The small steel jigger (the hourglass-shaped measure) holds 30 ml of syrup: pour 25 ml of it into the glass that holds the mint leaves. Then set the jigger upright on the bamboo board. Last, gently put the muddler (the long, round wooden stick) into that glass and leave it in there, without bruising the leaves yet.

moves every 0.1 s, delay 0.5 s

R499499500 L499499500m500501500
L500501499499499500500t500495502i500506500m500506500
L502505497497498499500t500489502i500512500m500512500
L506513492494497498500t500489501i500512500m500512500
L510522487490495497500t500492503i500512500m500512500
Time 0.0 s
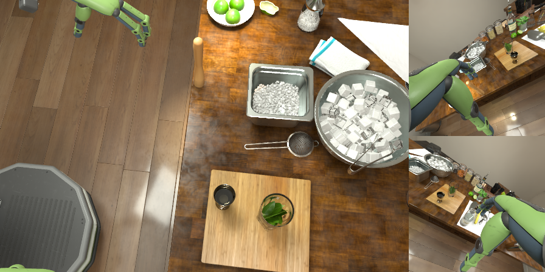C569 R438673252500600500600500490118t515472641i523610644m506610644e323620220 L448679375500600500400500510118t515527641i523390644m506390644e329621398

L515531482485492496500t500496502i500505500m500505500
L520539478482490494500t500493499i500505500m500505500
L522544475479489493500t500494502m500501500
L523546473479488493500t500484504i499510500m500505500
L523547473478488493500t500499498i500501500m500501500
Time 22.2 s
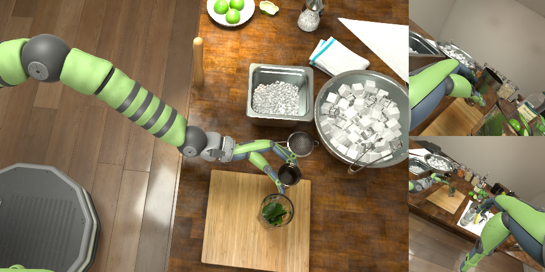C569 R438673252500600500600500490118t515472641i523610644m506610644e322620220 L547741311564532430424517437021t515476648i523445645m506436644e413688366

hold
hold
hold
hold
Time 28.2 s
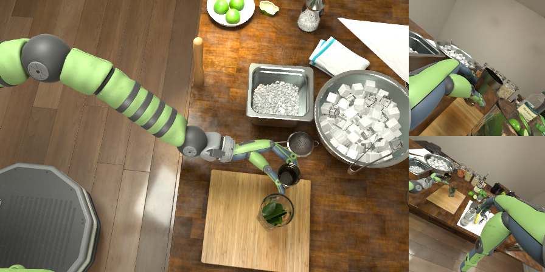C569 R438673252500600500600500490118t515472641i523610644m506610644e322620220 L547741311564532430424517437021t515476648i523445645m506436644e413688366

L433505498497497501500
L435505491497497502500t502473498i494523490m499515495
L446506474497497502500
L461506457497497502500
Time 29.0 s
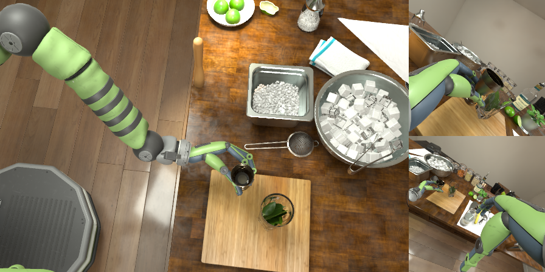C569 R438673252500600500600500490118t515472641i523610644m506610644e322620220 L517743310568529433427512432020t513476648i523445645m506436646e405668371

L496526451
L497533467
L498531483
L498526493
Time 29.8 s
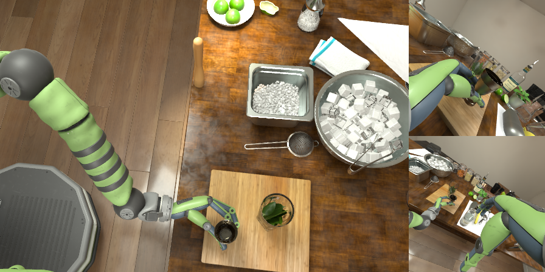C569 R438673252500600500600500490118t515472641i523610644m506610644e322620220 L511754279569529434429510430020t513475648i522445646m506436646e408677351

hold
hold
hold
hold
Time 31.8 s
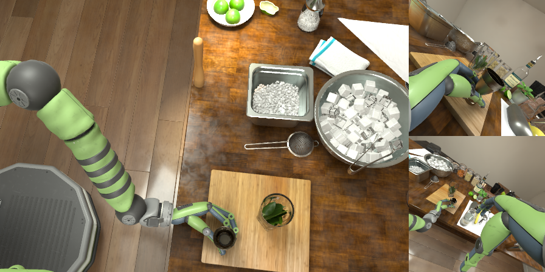C569 R438673252500600500600500490118t515472641i523610644m506610644e322620220 L511760277569529434429510430021t514477648i525446646m508435646e410684348

Lt499501500i500499500m500499500
Lt499501500i499499499m500498499
Lt499506500i499494499m499495499
Lt500515498i499484497m499491498
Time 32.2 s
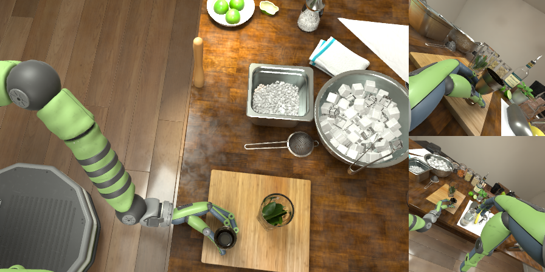C569 R438673252500600500600500490118t515472641i523610644m506610644e322620220 L511760277569529434429510430024t515478648i525445646m508434646e410684348

Lt500521496i500476496m499489498
Lt501519496i498480498m499488499
Lt501509498i498490500m499493500
Lt500501500i499498501m499498500
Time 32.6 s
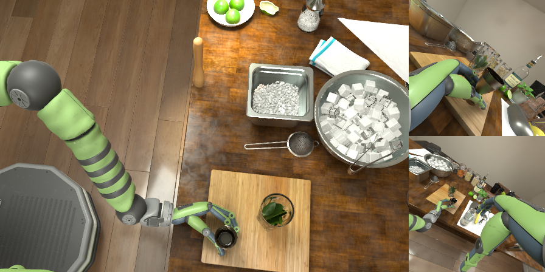C569 R438673252500600500600500490118t515472641i523610644m506610644e322620220 L511761277569529434429510430031t514482648i525441646m508431645e410684348

Lt500497501i500501501
hold
Lt500499500
hold
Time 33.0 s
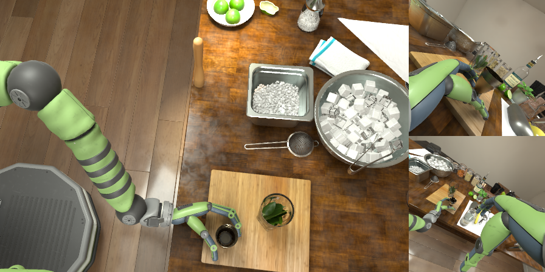C569 R438673252500600500600500490118t515472641i523610644m506610644e322620220 L511761277569529434429510430072t515503644i523417643m506417644e410684348

L498499501
L496498504
L492498508
L485496516
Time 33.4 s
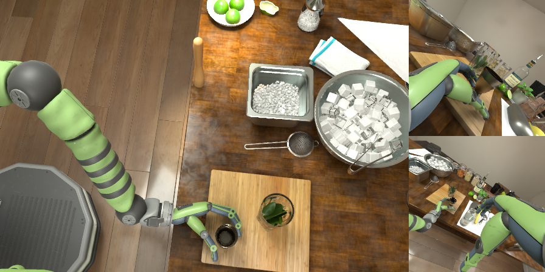C569 R438673252500600500600500490118t515472641i523610644m506610644e322620220 L511761277569529434429510430068t515501645i523417644m506418644e410684348

L477494524
L470487532
L465482536
L466477534
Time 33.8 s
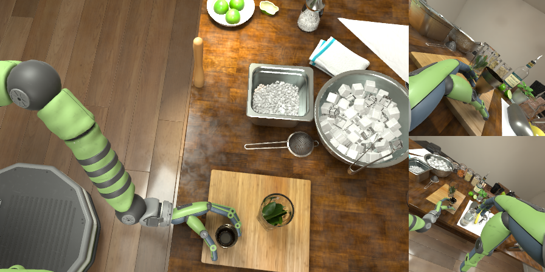C569 R438673252500600500600500490118t515472641i523610644m506610644e322620220 L511760278569529434429510430069t515501645i523417644m506418644e410684348

L471477530
L478482522
L485487515
L491492508
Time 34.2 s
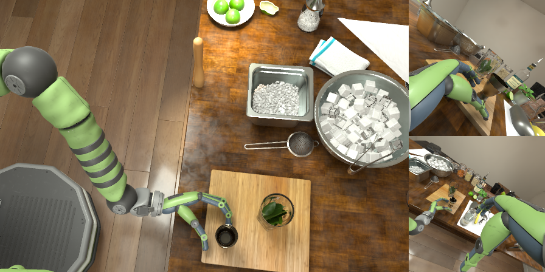C569 R438673252500600500600500490118t515472641i523610644m506610644e322620220 L503758286569529434429510430069t515501645i523417644m506418644e408676355

hold
hold
hold
L498499501i500499500m500499500
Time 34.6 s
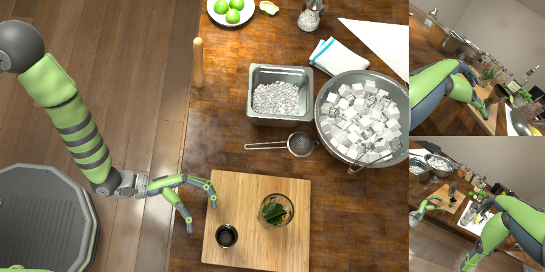C569 R438673252500600500600500490118t515472641i523610644m506610644e322620220 L495752294569529434429510430069t515501645i523417644m506418644e405669361

L497498506t500506499i500494500m500494500
L495496512499499499500t500508498i500492500m500492500
L492492526498498499500
L488488538498497499500m500497500
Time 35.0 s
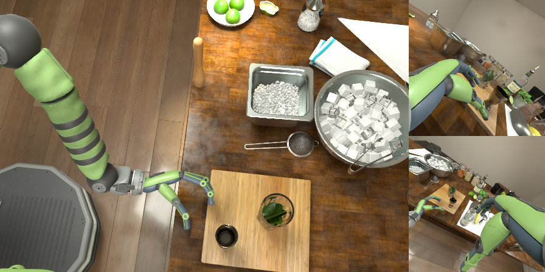C569 R438673252500600500600500490118t515472641i523610644m506610644e322620220 L494751295569529434429510430069t515501645i523417644m506418644e404666363

L484484552497495499500
L481482560497495499500t500501500
L480481566497494498500
L479480569497494498500
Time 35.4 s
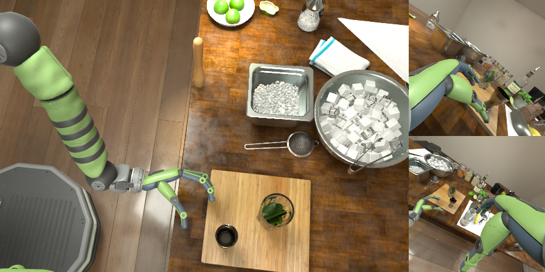C569 R438673252500600500600500490118t515472641i523610644m506610644e322620220 L493750298570528434430510430082t515508643i523410644m506410644e404665365

L479480569497494498500
L478479569496494498500
L478480569496494499500
L478480569496494499500
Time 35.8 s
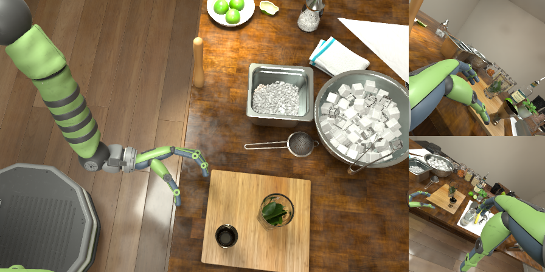C569 R438673252500600500600500490118t515472641i523610644m506610644e322620220 L489746313573526437433509426084t515509643i523410644m506410644e401660372

L478480569497494499500
L478480569497494498500
L478480569497494498500
L479480569496494498500
